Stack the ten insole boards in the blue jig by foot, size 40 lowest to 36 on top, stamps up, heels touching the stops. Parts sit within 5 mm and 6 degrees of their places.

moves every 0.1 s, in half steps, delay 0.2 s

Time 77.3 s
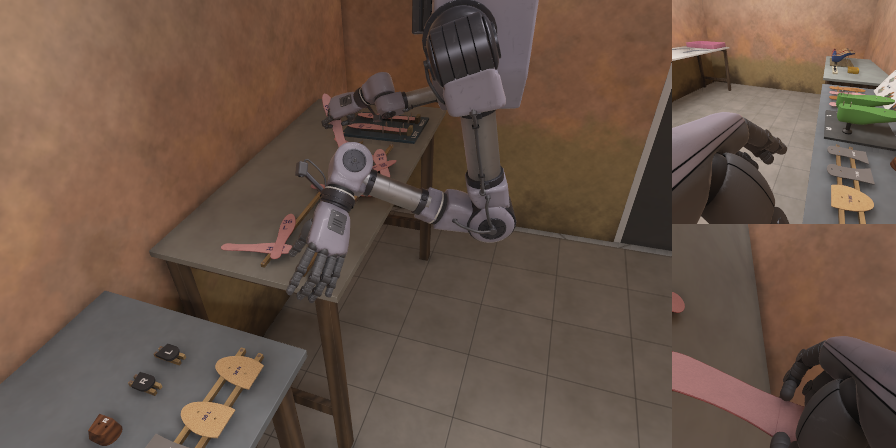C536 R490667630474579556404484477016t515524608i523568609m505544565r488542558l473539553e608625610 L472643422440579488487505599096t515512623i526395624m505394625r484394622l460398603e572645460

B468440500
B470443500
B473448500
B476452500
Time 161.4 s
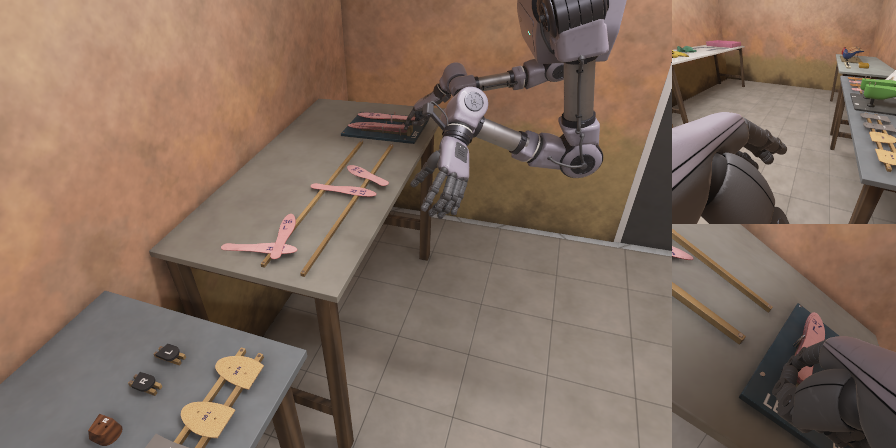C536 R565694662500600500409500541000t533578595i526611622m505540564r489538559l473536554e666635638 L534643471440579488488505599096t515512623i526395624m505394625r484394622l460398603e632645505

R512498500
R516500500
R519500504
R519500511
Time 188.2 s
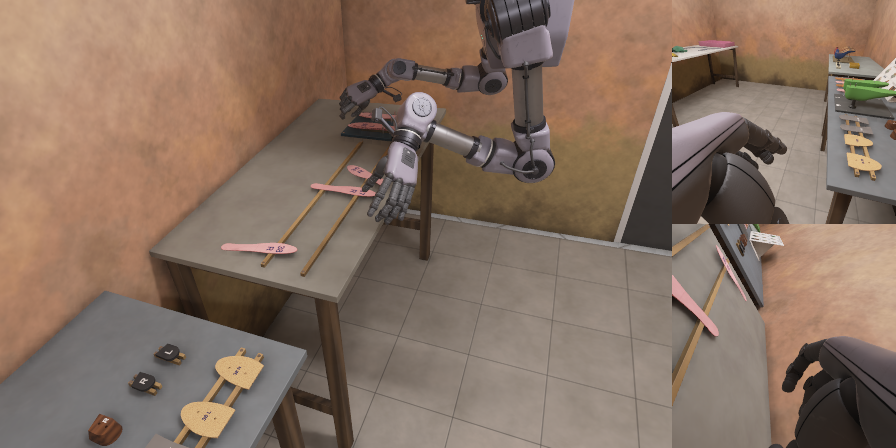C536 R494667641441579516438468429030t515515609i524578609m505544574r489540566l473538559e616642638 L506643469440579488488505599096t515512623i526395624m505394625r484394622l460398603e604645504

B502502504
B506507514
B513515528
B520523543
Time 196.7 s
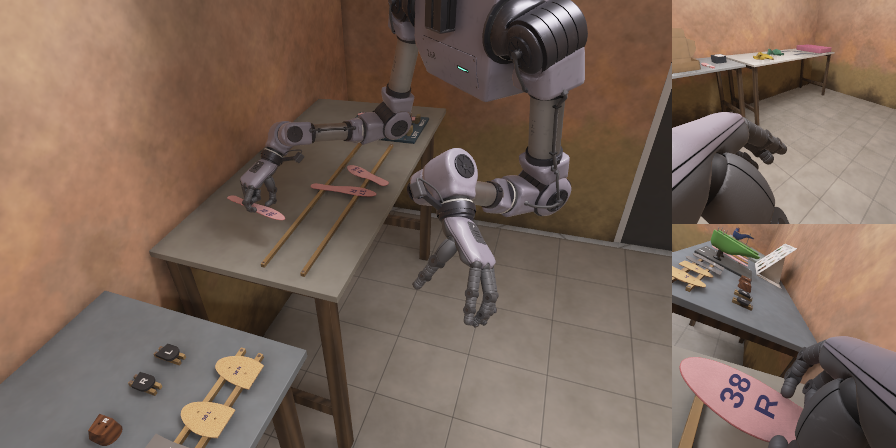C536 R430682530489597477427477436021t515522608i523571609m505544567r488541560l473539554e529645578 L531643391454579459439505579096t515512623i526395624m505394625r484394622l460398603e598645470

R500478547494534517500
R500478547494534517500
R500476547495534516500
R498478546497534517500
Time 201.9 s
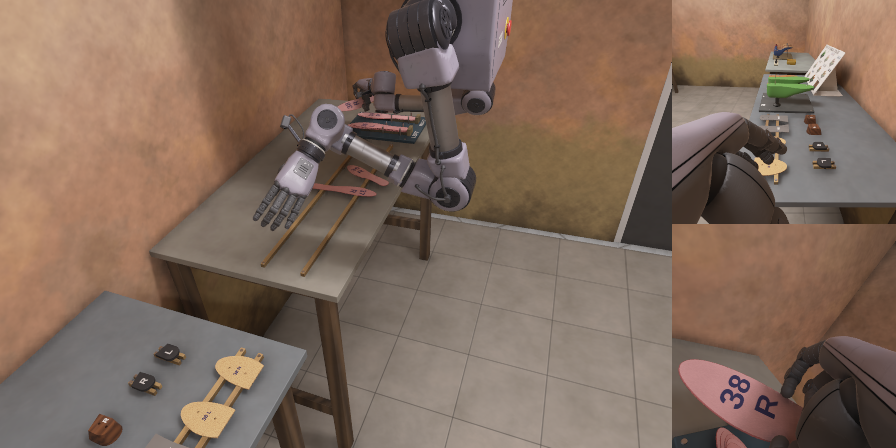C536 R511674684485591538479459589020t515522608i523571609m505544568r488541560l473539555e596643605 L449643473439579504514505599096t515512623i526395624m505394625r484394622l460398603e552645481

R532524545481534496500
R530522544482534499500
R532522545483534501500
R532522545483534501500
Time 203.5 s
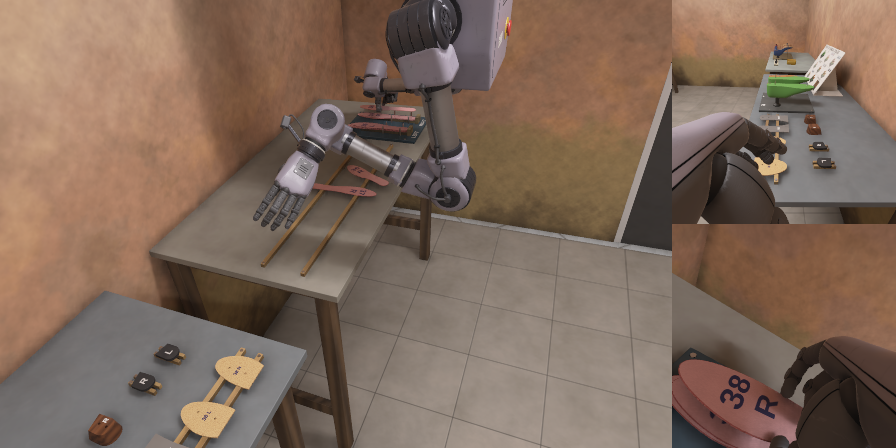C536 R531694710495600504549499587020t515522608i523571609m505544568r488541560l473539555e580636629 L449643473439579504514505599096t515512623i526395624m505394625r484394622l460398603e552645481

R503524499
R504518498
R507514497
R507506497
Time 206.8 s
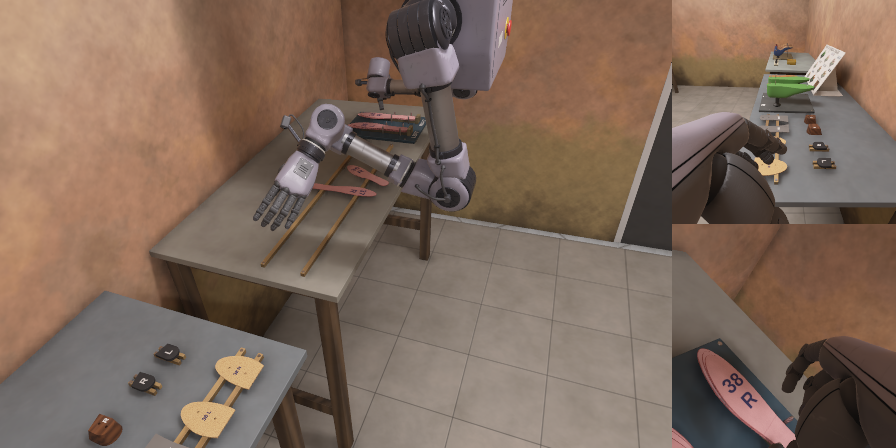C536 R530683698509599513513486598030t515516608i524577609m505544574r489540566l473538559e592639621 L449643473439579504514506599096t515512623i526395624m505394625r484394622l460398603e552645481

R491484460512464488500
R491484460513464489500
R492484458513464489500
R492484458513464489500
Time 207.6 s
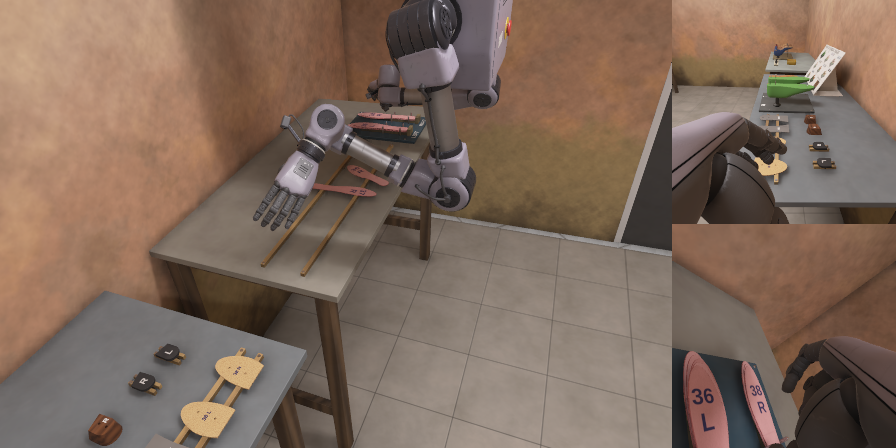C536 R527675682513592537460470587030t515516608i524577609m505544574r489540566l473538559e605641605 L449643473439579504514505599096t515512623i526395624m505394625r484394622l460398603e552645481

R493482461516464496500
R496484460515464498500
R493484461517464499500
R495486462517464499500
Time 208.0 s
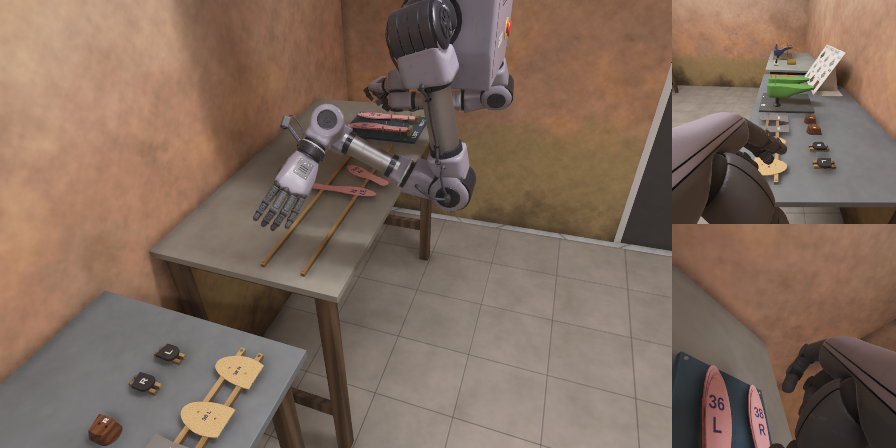C536 R525672675506587549441464572030t515516608i524577609m505544574r489540566l473538559e611639600 L449643473439579504514505599096t515512623i526395624m505394625r484394622l460398603e552645481

R496486467513470501500
R498490476511478502500
R498494487506486501500
R497498493
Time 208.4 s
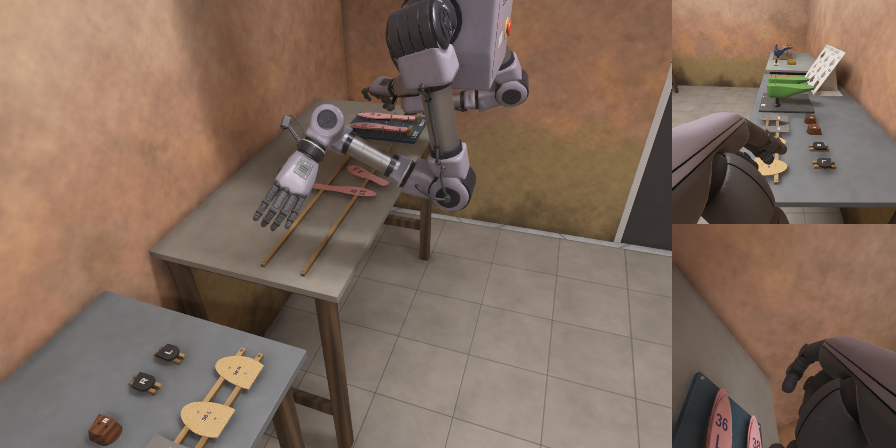C536 R524668667493580560425457549030t515516608i524577609m505544574r489540566l473538559e621635597 L449643473439579504514505599096t515512623i526395624m505394625r484394622l460398603e552645481

hold
R500500500
hold
B499503505
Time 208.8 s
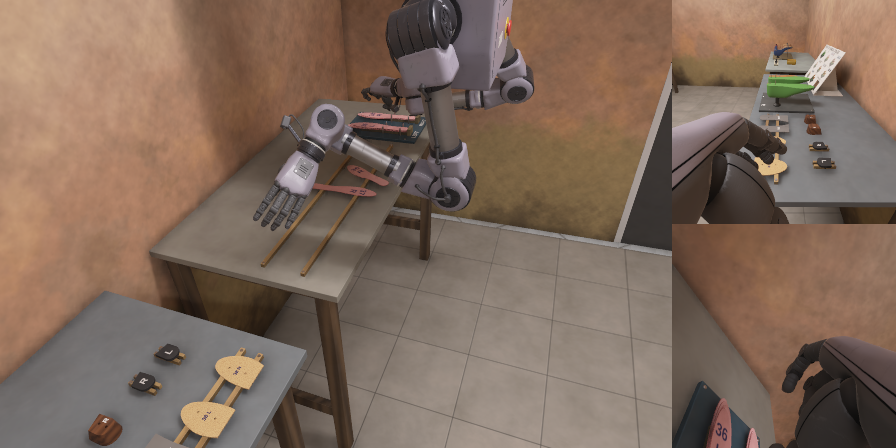C536 R523667665490579561423455545030t515516608i524577609m505544574r489540566l473538559e623634597 L449643473439579504514505599096t515512623i526395624m505394625r484394622l460398603e552645481

B495512518
B490525536
B486536552
B483543562
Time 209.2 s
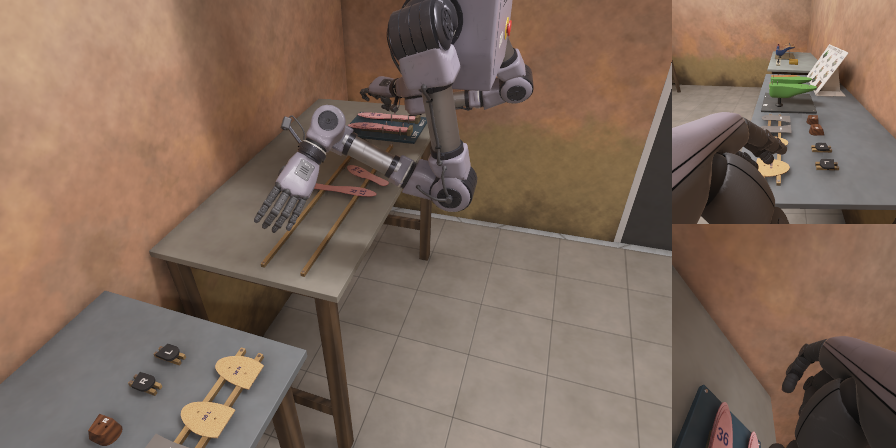C536 R519667662488579560421455542030t515516608i524577609m505544574r489540566l473538559e619634595 L451643466438579502511505599096t515512623i526395624m505394625r484394622l460398603e555645475

B483542562
B485538555
B488529542
B493517525
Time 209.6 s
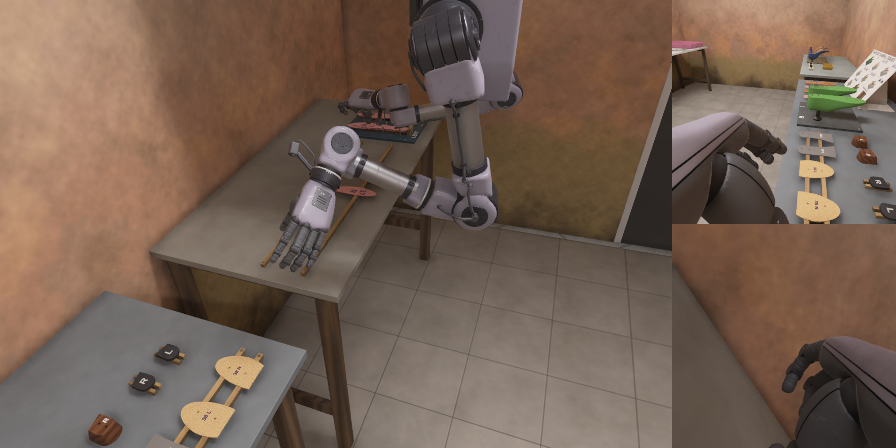C536 R497668632478579557415455529030t515516608i524577609m505544574r489540566l473538559e607634585 L463643428439579492494506600096t515512623i526395624m505394625r484394622l460398603e564645456

hold
hold
hold
hold
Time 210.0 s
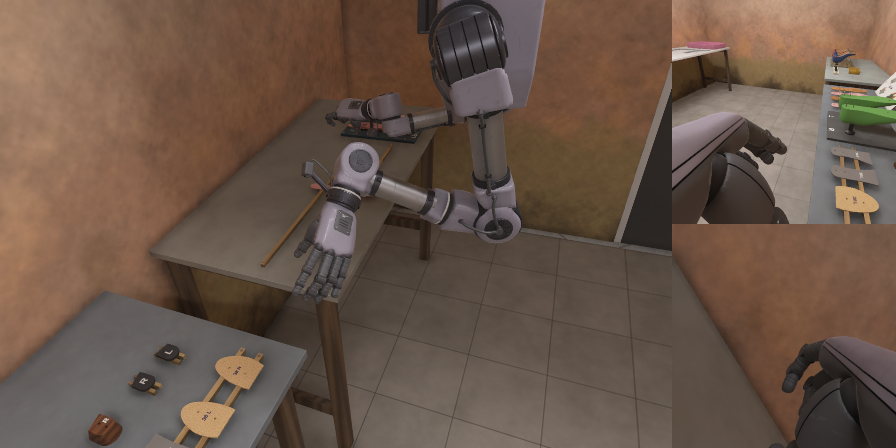C536 R490667621474579556414455523030t515516608i524577609m505544574r489540566l473538559e604634582 L470643416440579488487505599096t515512623i526395624m505394625r484394622l460398603e568645451

hold
hold
R500504496498494499500t500498502i500502502
R501508487495488497500t500498503i500502503
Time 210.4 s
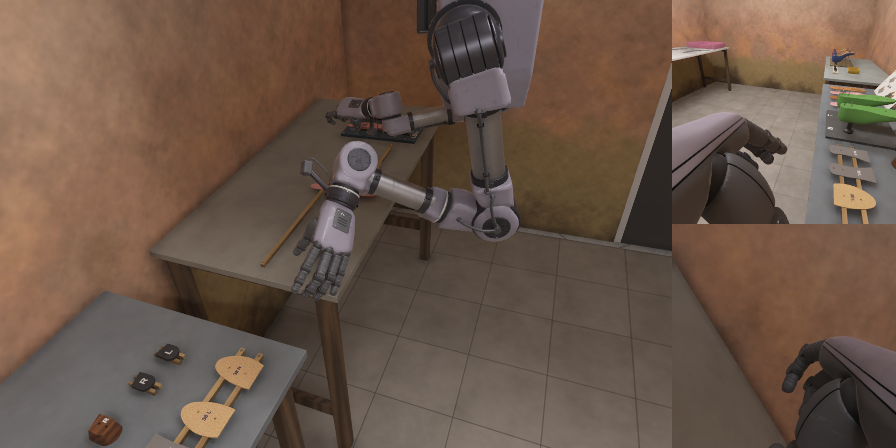C536 R491667622474579556414455523030t515516608i524577609m505544574r489540566l473538559e605634582 L470643417440579488487505599096t515512623i526395624m505394625r484394622l460398603e567645451

R502512480490478497500
R502516473487472495500
R503520472486468492500
R503520467485466491500
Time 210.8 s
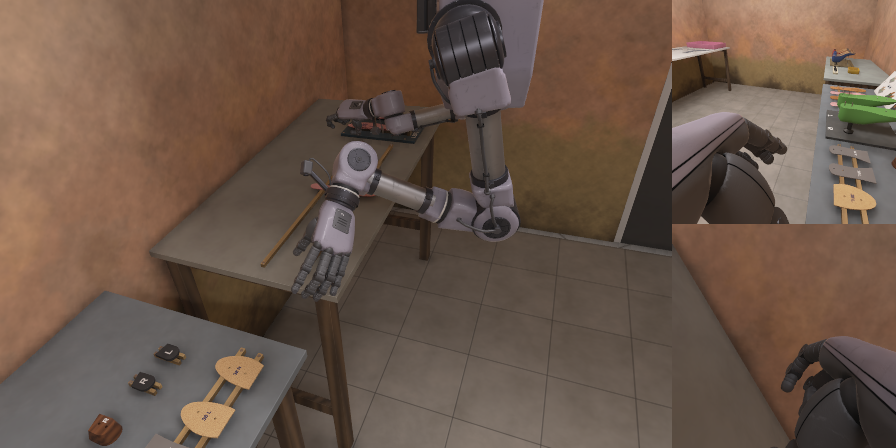C536 R491669619470582549411458515033t515514611i524579612m505544574r489540566l473538559e606632584 L470643416440579488487506599096t515512623i526395624m505394625r484394622l460398603e567645451

R501518468486466489500
R502520469488466488500
R501520468488466488500
R501520468487466487500
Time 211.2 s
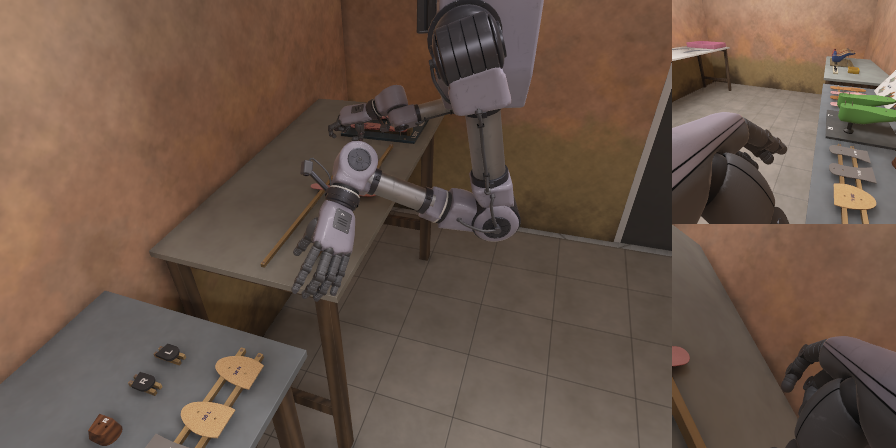C536 R491674610466589531406466494033t515514611i524579612m505544574r489540566l473538559e609628590 L470643416440579488487505599096t515512623i526395624m505394625r484394622l460398603e567645451

R501520468487466487500
R499520467489466487500
R500522465490466485500
R500520465490464485500
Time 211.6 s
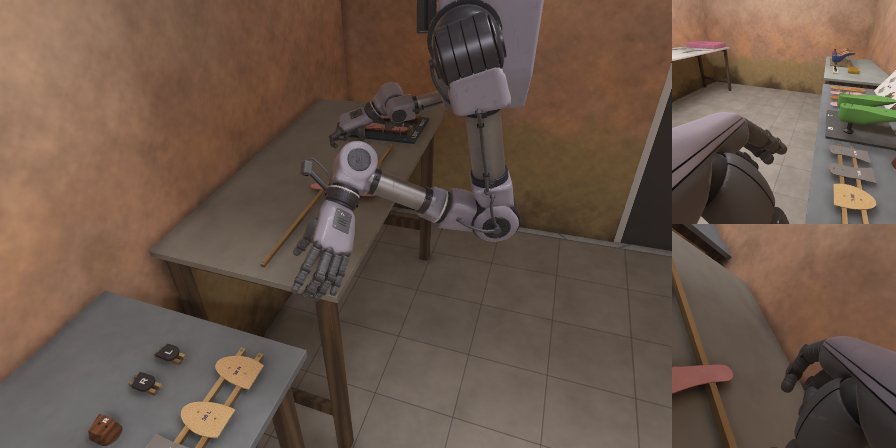C536 R491679603469594516407473474033t515514611i524579612m505544574r489540566l473538559e608626597 L470643416440579488487505599096t515512623i526395624m505394625r484394622l460398603e567645451

R499520467491464483500
R499520467493466484500
R499520467493466484500
R500520465494466483500
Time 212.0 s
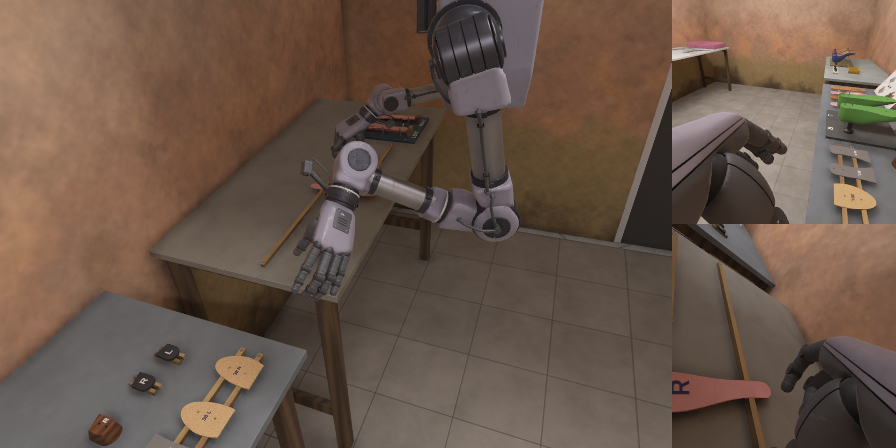C536 R491683596477597504414481453033t515514611i524579612m505544574r489540566l473538559e602626602 L470643417440579488487505599096t515512623i526395624m505394625r484394622l460398603e567645451

R499520467497466482500
R497522466497466482500
R498522464497466482500
R497520466499466483500
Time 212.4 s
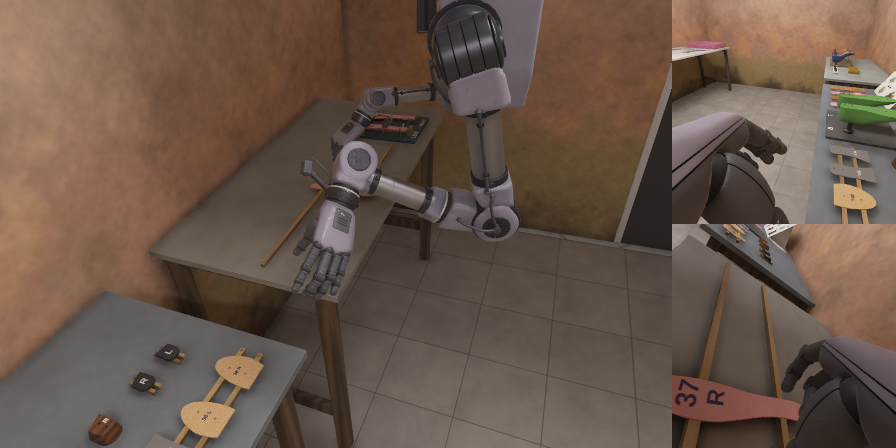C536 R492687589487599498425489435033t515514611i524579612m505544574r489540566l473538559e596629601 L470643416440579488487506599096t515512623i526395624m505394625r484394622l460398603e567645451

R497520466500466484500
R497518466500468484500
R498514473501476487500
R500510481501484491500
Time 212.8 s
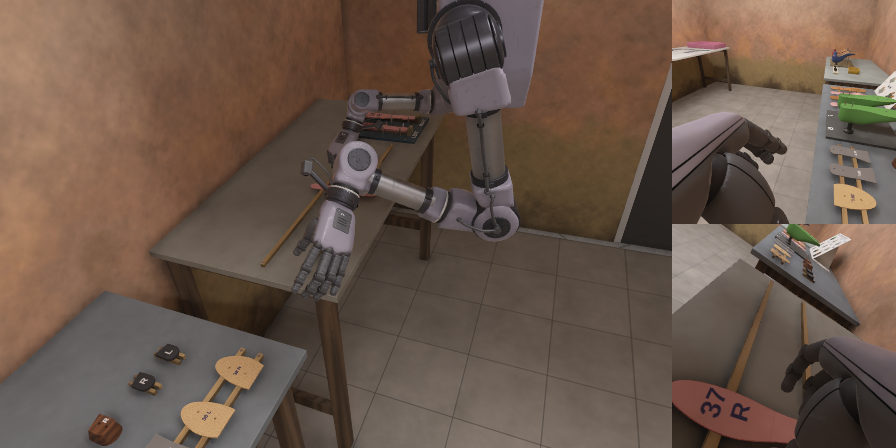C536 R492692581501600496444497417033t515514611i524579612m505544574r489540566l473538559e581639591 L470643416440579488487506599096t515512623i526395624m505394625r484394622l460398603e567645451

R500506493500492496500
R501502498
hold
hold
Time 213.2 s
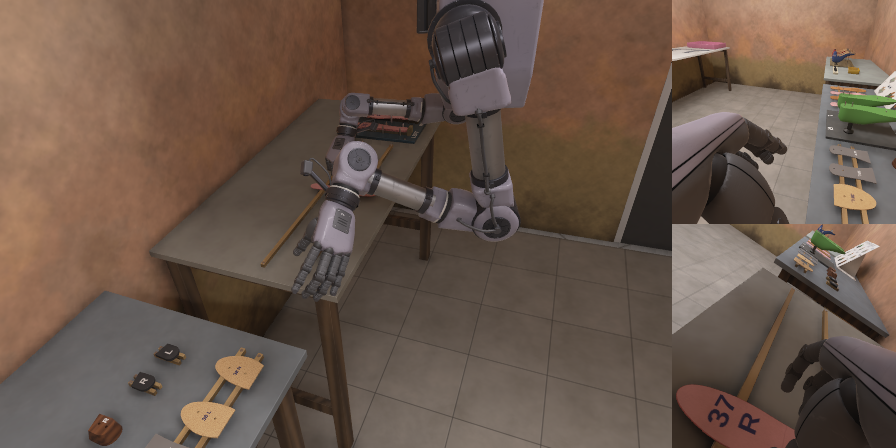C536 R492694578505600496451499413033t515514611i524579612m505544574r489540566l473538559e577642587 L470643416440579488487506599096t515512623i526395624m505394625r484394622l460398603e567645451

R500508500
R500518500
R498532499
R498542499502500501500
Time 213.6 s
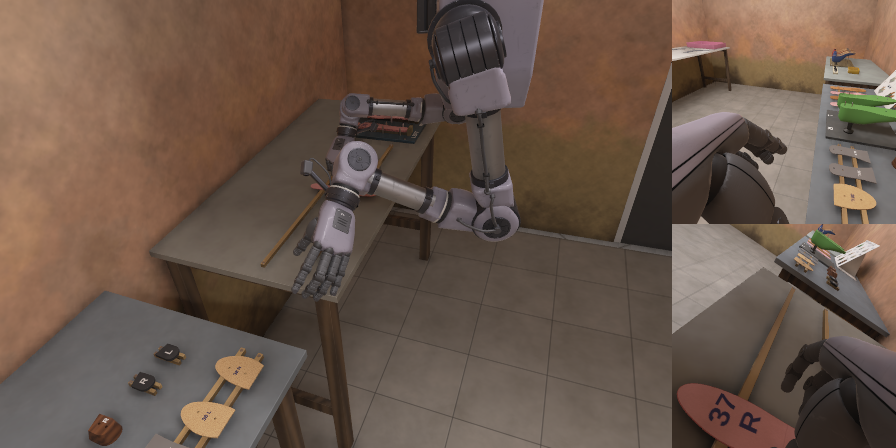C536 R492695578505600496451499413033t515514611i524579612m505544574r489540566l473538559e577642586 L470643416440579488487505599096t515512623i526395624m505394625r484394622l460398603e567645451

R500542500
R502532501
R502520501
R500510500
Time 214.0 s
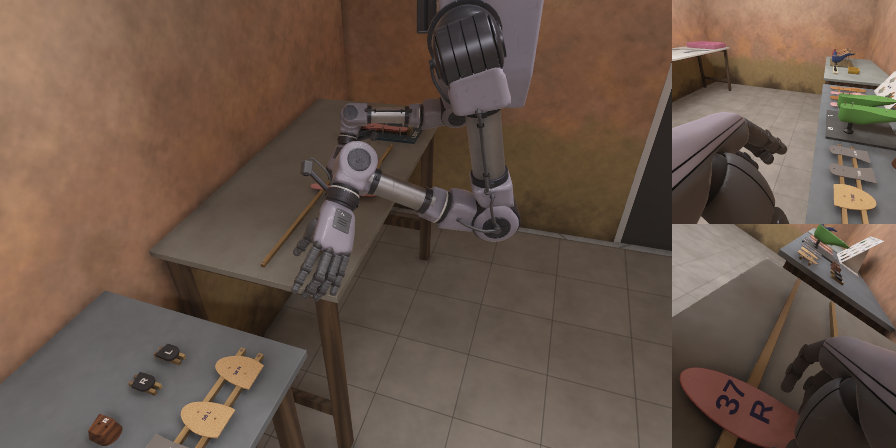C536 R492703578505600497451500413033t515514611i524579612m505544574r489540566l473538559e576643583 L470643416440579488487506599096t515512623i526395624m505394625r484394622l460398603e567645451

hold
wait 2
Rt501503497i500497497
Rt501505497i500495497
hold
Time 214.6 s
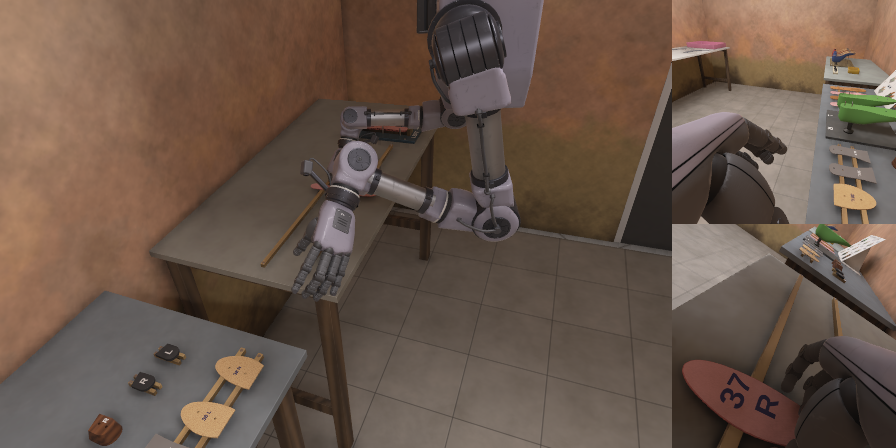C536 R492704578505600497451500413033t515514611i524579612m505544574r489540566l473538559e575643583 L470643416440579488487505599096t515512623i526395624m505394625r484394622l460398603e567645451

Rt500504500i500496500
Rt500506500i500495500
Ri500495500
Rt500501499i500499499
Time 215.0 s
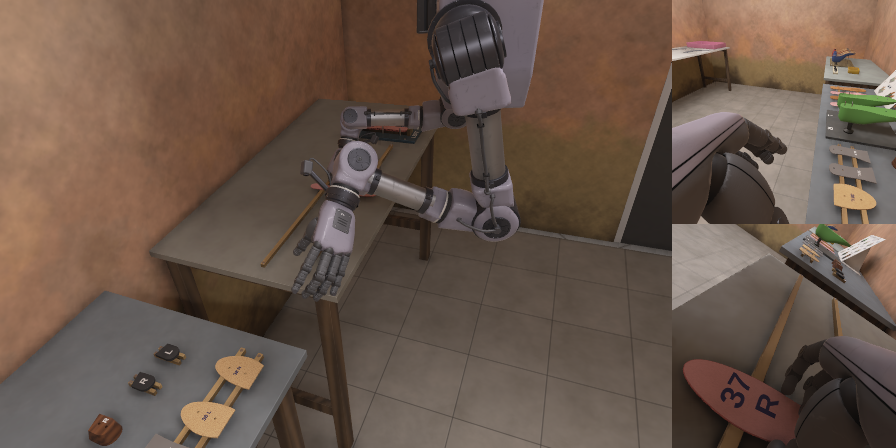C536 R492704578505600497451500413025t516518608i523574610m505544574r489540566l473538559e575643583 L470643416440579488487505599096t515512623i526395624m505394625r484394622l460398603e567645451

R500502500t500503499i500497498m500500498r500500499l500500499
R500500500m500500497r500500497l500500497
R500494500t500504499i499496499m500500497
R500482500m500500497r500500497
R500462500m500500497r500501498l500501498
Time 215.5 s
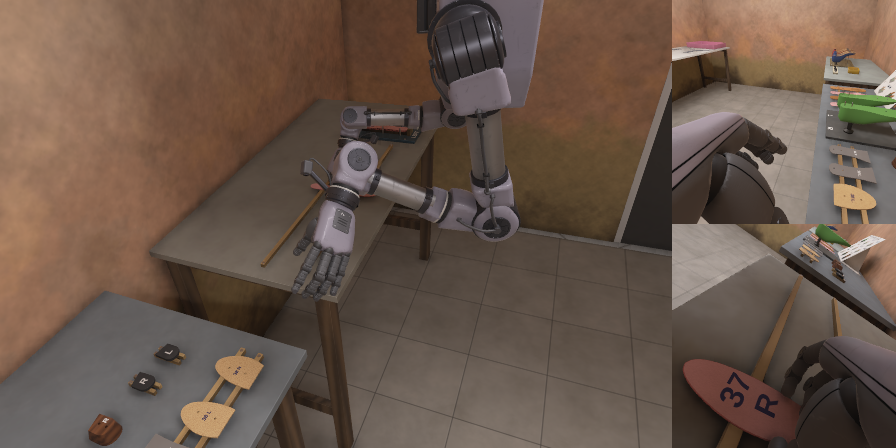C536 R492704578505600497450500413022t515521608i523572609m505544572r489540564l473538557e575643583 L470643416440579488487505599096t515512623i526395624m505394625r484394622l460398603e567645451

R501446503500502500500t501504500i500496500r500501498
R501440510499508502500i500496499
R505448519499516506500
R507462532500526512500
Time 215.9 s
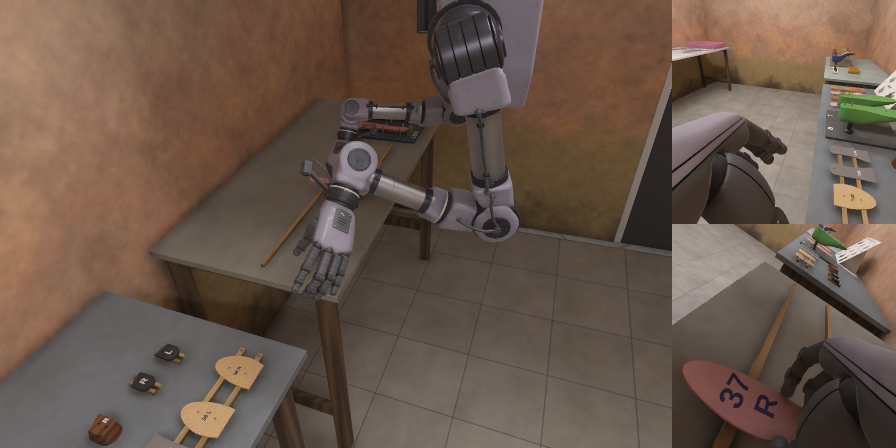C536 R492694579504600497448500414021t515521608i523571610m505544569r489541561l473539555e578641587 L470643416440579488487505599096t515512623i526395624m505394625r484394622l460398603e567645451

R508474537500532516500
R507478539499532518500
R507478539501534517500
R507478539501534517500
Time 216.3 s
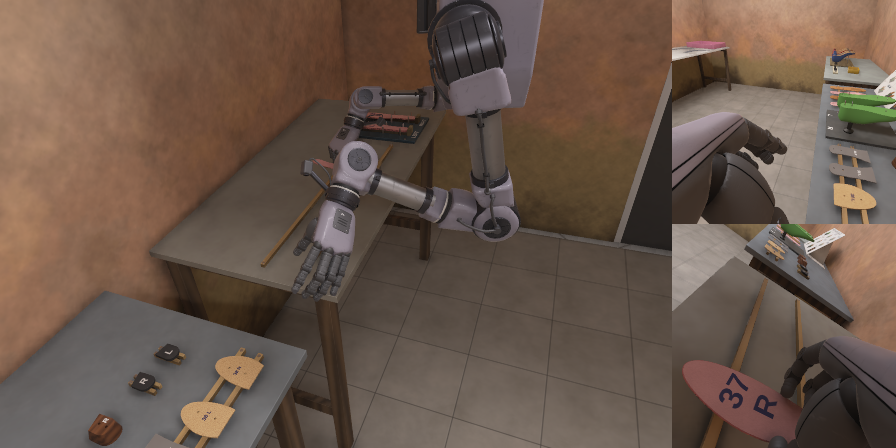C536 R493688585495600497434495425021t515521609i523571609m505544569r489541561l473539555e587636596 L470643416440579488487505599096t515512623i526395624m505394625r484394622l460398603e567645451

R508480537503534518500
R509480540506536517500
R507480539507536516500
R505480538507534516500
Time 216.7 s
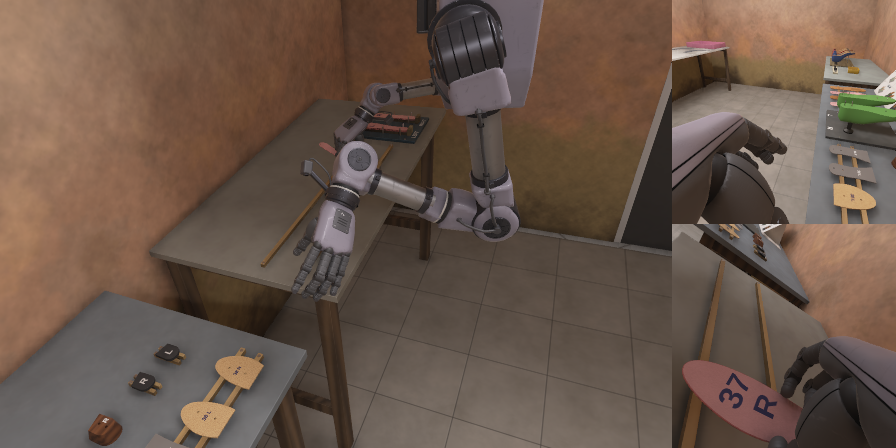C536 R494683595482598502417486446021t515521609i523571609m505544569r489541561l473539555e601623607 L470643417440579488487505599096t515512623i526395624m505394625r484394622l460398603e567645451

R505478538509534517500
R506480536510534515500
R506480536510536515500
R505480538511536513500
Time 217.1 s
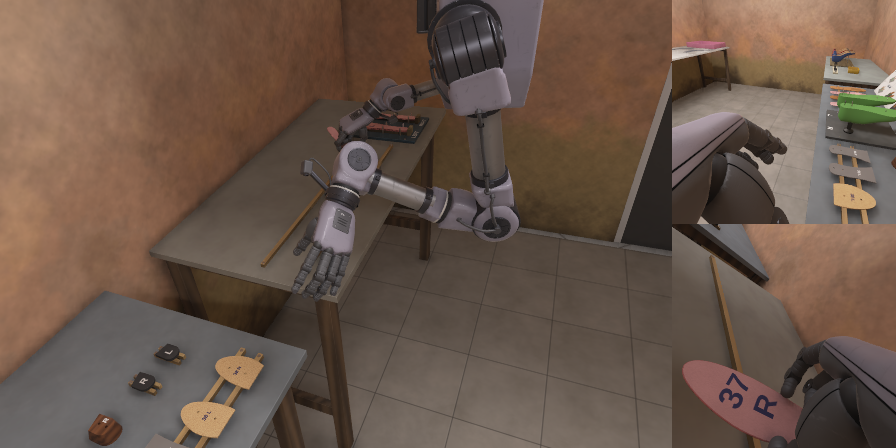C536 R494679602474596511409479464021t515521609i523571609m505544569r489541561l473539555e607620606 L470643417440579488487505599096t515512623i526395624m505394625r484394622l460398603e567645451

R507480539513536513500
R505482538513536513500
R505482538513536513500
R505482538514534511500
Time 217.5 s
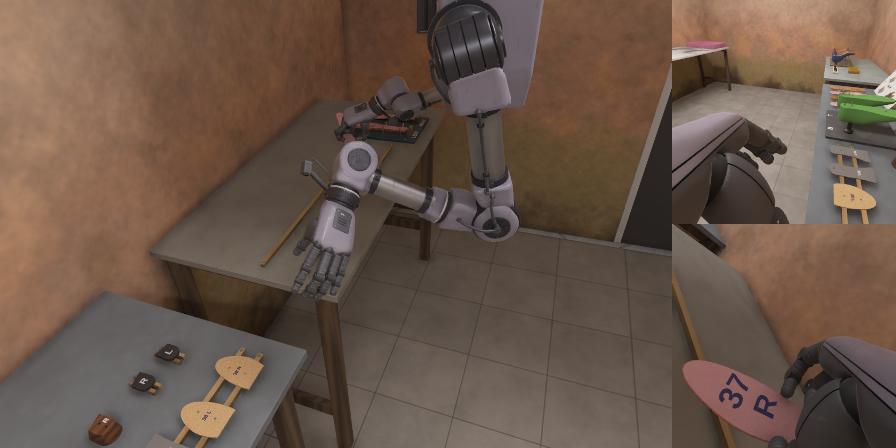C536 R496673611469591527405471488021t515521609i523571609m505544569r489541561l473539555e612620600 L470643416440579488487505599096t515512623i526395624m505394625r484394622l460398603e567645451

R503480537515534509500
R502478536515536509500
R502478536515536509500
R503480537516534508500
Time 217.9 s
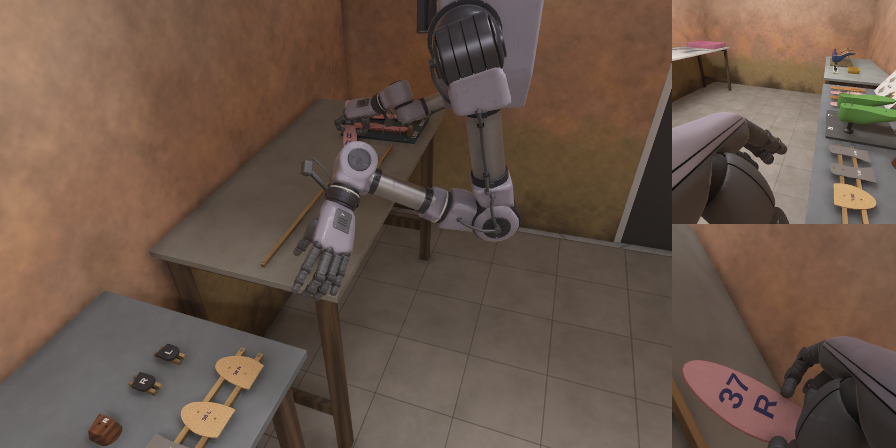C536 R497670619471586541406466506021t515521609i523571609m505544569r489541561l473539555e613621598 L470643417440579488487505599096t515512623i526395624m505394625r484394622l460398603e567645451

R502484532515530507500
R501488522510522503500
R501492514506514501500
hold
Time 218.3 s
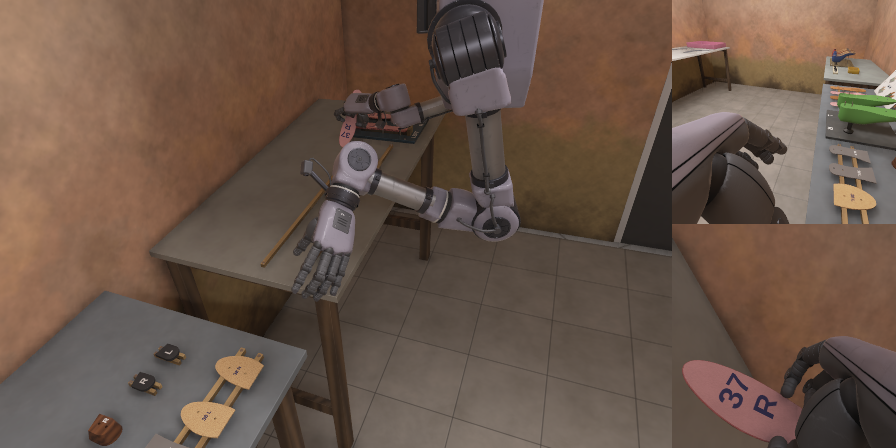C536 R497665626479580556412459524021t515521609i523571609m505544569r489541561l473539555e610627592 L470643416440579488487506599096t515512623i526395624m505394625r484394622l460398603e567645451

hold
hold
B501499499
B506495489
B517488472
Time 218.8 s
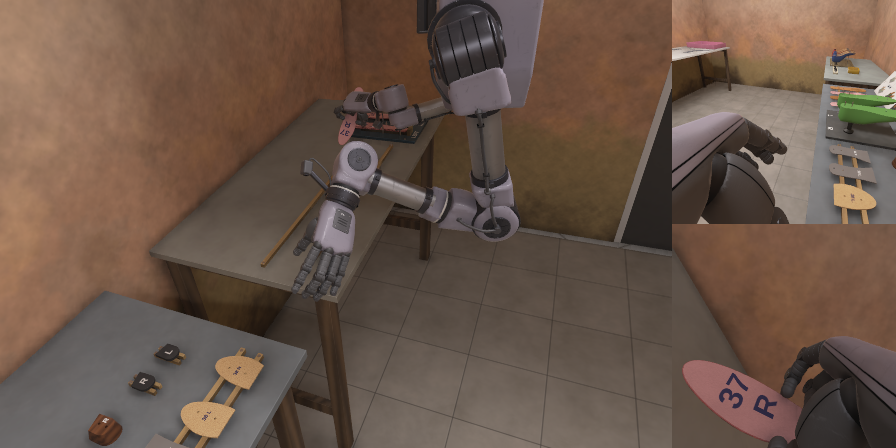C536 R498665627480579558413459526021t515521609i523571609m505544569r489541561l473539555e609627591 L469643417440579488487506599096t515512623i526395624m505394625r484394622l460398603e567645451

B528479454
B536473442
B538471437
Rt501505498i500496499 B536472439
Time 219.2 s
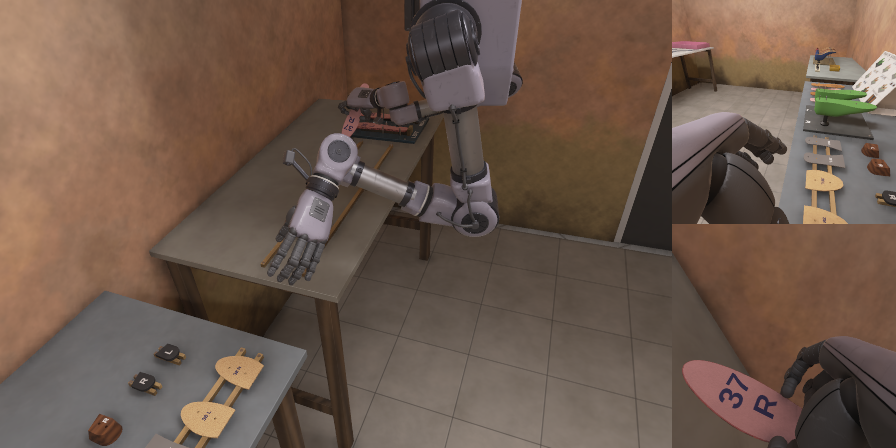C536 R502665640485579560415459534021t515521609i523571609m505544569r489541561l473539555e610627593 L455643432439579493496506600096t515512623i526395624m505394625r484394622l460398603e559645457

B529478452
B519486469
B507495488
hold
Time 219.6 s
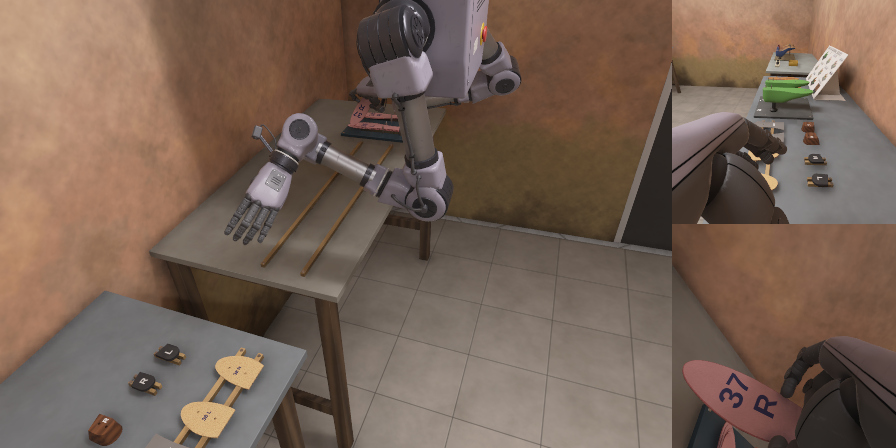C536 R513665663495579561422459547021t516521608i523571610m505544569r489541561l473539555e613627599 L433643466439579504513505599096t515512623i526395624m505394625r484394622l460398603e536645475

hold
hold
hold
hold
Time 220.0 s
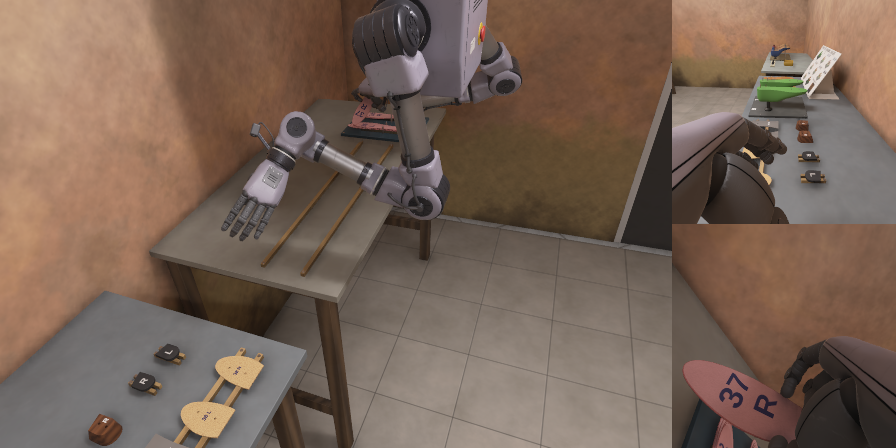C536 R514665662495579561422459548021t516521608i523571610m505544569r489541561l473539555e613627599 L433643466439579504513506599096t515512623i526395624m505394625r484394622l460398603e536645474

R503504507497506501500
R504506516493514500500
R508512530488524500500
R511516537486530501500
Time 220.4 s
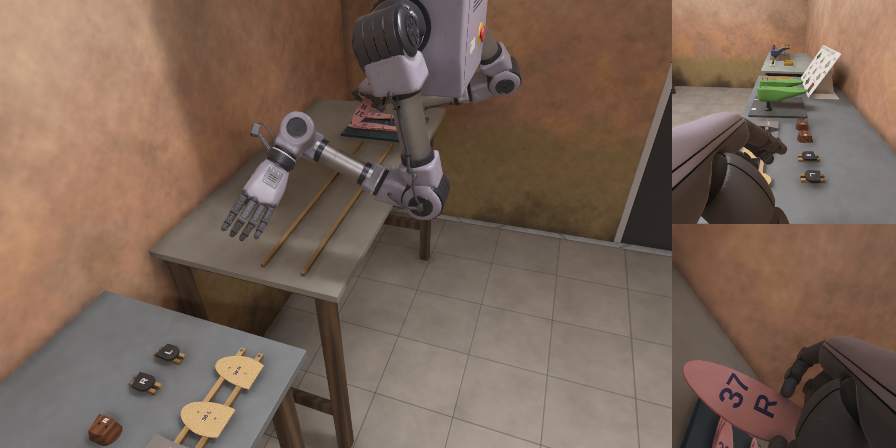C536 R515666664498580559425460552021t516521608i523571610m505544569r489541561l473539555e611628599 L433643466439579504513505599096t515512623i526395624m505394625r484394622l460398603e536645474

R513518540485534502500
R514518543484536504500
R514518543483536506500
R513518545484536507500
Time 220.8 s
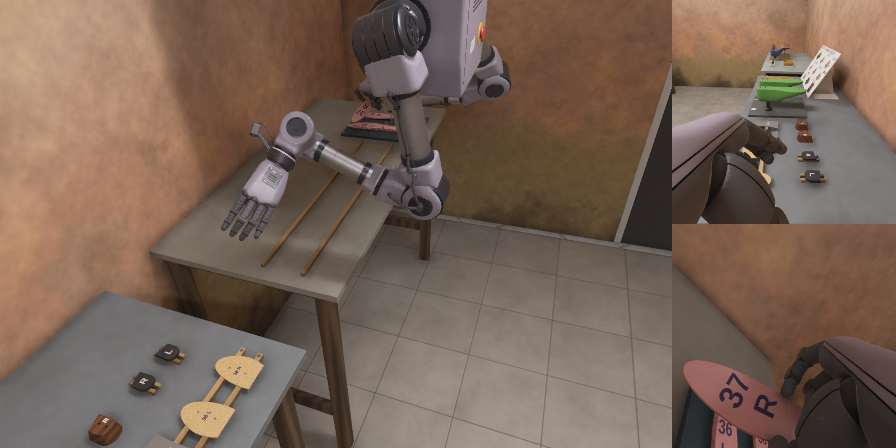C536 R518670672509587549440466572021t516521608i523571610m505544569r489541561l473539555e605631603 L433643466439579504513505599096t515512623i526395624m505394625r484394622l460398603e536645474

R515518544484536507500
R515520544484536507500
R515520544486536508500
R514518543487536511500
